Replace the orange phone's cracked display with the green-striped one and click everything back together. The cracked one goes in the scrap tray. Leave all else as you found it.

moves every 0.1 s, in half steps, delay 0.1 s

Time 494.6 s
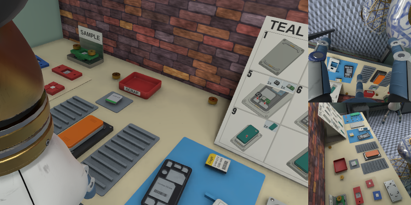C535 R478567278500600500431500573142t500418647i571541647m429541647e407478251

hold
B504500505
B513502518
B524504533
B533506546
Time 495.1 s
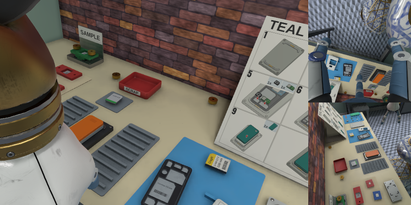C535 R480567284500600500429500570142t500418647i571541647m429541647e408478253

B537507552
B536507550
B530505542
B521503529
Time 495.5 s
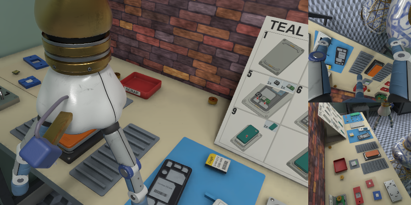C535 R484567309500600500419500559142t500418647i571541647m429541647e417478268

B509501513
hold
hold
hold
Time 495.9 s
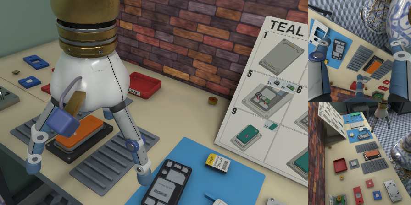C535 R484567315500600500417500556142t500418647i571541647m429541647e420478274

hold
hold
R495504509t500503500i498499500m502499500
R491508520t500508500i493496500m507496500
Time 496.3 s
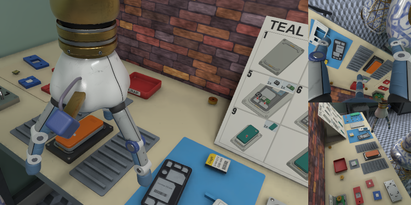C535 R484567315500600500417500556142t500418647i571541647m429541647e420478273

R484512532t500512500i490494500m510494500
R481516542t500510500i491495500m509495500
R476520551t500508500i491495500m509495500
R472522558t500506500i491495500m509495500
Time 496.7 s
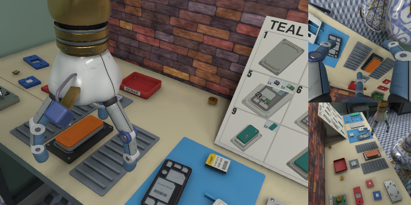C535 R480570323500600500417500556122t500431647i560535647m440535647e421478277

R470524561t500505500i491495500m509495500
R470524561t500506500i491495500m509495500
R471524560t500507500i491495500m509495500
R471524560t500507500i491494500m509494500
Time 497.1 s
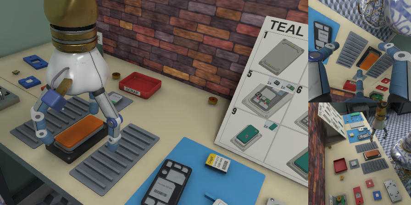C535 R474576336500600500417500556101t500439647i549528647m451528647e422477285

R473522556t500508500i492495500m508495500
R477518549t500508500i496498500m504498500
R481516542t500508500i497498500m503498500
R482514536t500503500i499500500m501500500
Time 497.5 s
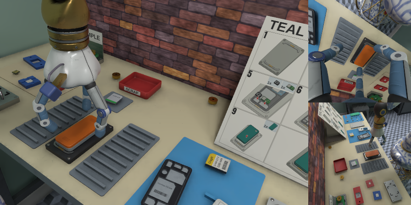C535 R469580348500600500417500556082t500448647i541524647m459524647e421477295

R484514532t500505499i487493498m513493498
R484516532t500502500i499499500m501499500
R484518532t500508499i493496499m507496499
R485520531t500502500i505503500m495503500
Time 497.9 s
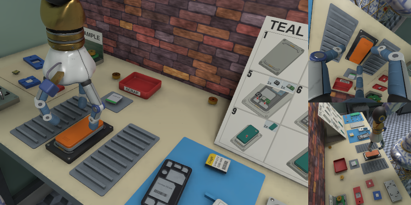C535 R465584355500600500417500556069t500453647i535520647m465520647e421478302

R489524524
R492528518t500498500
R495526509
R499520502
